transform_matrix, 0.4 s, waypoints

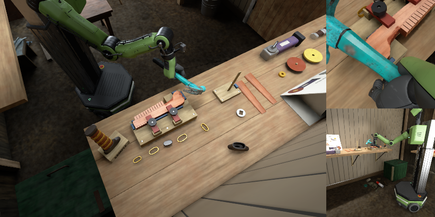R 702 -295 909, 60 33 -73, -32 -73 -60, 0, tips 35 65 102, 21 42 64, 6 39 65, -10 37 59. Base. Camera 688 -826 1623, -7 43 -90, 99 15 -1
matrix: 0.730 -0.321 0.604 0.702 -0.594 -0.734 0.328 -0.295 0.338 -0.598 -0.727 0.909; gripper: 0.000; thumb: 0.035 0.065 0.102; index: 0.021 0.042 0.064; middle: 0.006 0.039 0.065; ring: -0.010 0.037 0.059
base: 0.000 0.000 0.000

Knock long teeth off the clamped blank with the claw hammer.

matrix: 0.523 -0.298 0.799 0.766 -0.783 -0.537 0.312 -0.224 0.336 -0.789 -0.514 0.888; index: 0.020 0.048 0.058; middle: 0.006 0.050 0.064; ring: -0.010 0.043 0.050
